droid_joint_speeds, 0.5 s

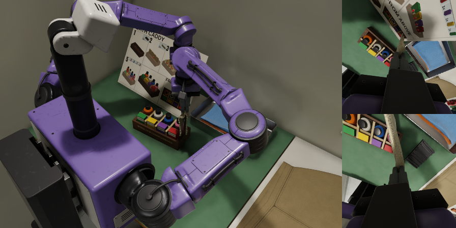R joints 107 13 86 92 -39 -109 64, 440 40 233, 0 0 -100, 77 -64 0, 5. L joints 137 22 36 86 114 83 -120, 557 181 233, 0 1 -100, 77 -64 0, 5. Torso joints 718. Base. Camera -176 -579 1062, 47 53 -70, 75 -67 0

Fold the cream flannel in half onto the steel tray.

[0.00, 0.00, 0.00, 0.00, 0.00, 0.00, 0.00, 0.95, 0.00, 0.00, 0.00, 0.00, 0.00, 0.00, 0.00, 0.95, 0.000, 0.000, 0.000, 0.002]
